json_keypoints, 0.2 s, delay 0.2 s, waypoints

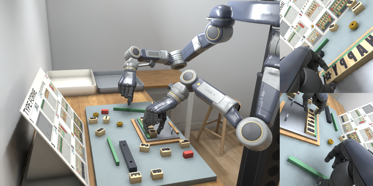R 505 -206 73, 5 12 -99, 38 91 14, 23, tips 15 20 124, 15 74 126, 7 43 74, -10 40 66, -22 39 59. L 476 50 52, 19 20 -96, -98 0 -19, 18, tips 15 -24 124, 15 -68 125, 7 -45 62, -10 -42 56, -22 -42 51. Base. Camera 756 858 518, -25 -90 -35, -97 26 3
{"right": {"points": [499.0, -220.6, 192.2, 497.1, -225.4, 70.4, 513.7, -185.8, 76.3], "thumb": [14.7, 20.2, 124.0], "index": [14.7, 73.6, 125.5], "middle": [6.7, 43.5, 74.2], "ring": [-9.8, 39.8, 66.1], "little": [-21.6, 39.3, 59.4]}, "left": {"points": [453.6, 26.1, 167.8, 457.7, 50.4, 48.8, 494.7, 50.4, 56.0], "thumb": [14.6, -24.1, 124.4], "index": [15.0, -68.4, 125.1], "middle": [6.6, -45.2, 62.4], "ring": [-10.4, -42.3, 55.9], "little": [-21.8, -41.6, 51.1]}, "base": [0.0, 0.0, 0.000]}

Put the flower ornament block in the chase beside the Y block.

{"right": {"points": [499.6, -220.0, 192.4, 497.6, -225.1, 70.5, 514.4, -185.0, 76.5], "thumb": [14.8, 20.6, 123.9], "index": [14.4, 73.4, 125.5], "middle": [6.6, 43.6, 74.1], "ring": [-9.9, 39.7, 64.9], "little": [-21.4, 39.2, 59.6]}, "left": {"points": [454.1, 25.2, 182.6, 455.0, 50.3, 63.4, 497.3, 50.5, 71.5], "thumb": [14.6, -20.7, 124.4], "index": [15.0, -72.0, 125.1], "middle": [6.6, -44.5, 63.2], "ring": [-10.1, -42.2, 56.0], "little": [-21.0, -40.5, 52.3]}, "base": [0.5, 0.4, -0.001]}
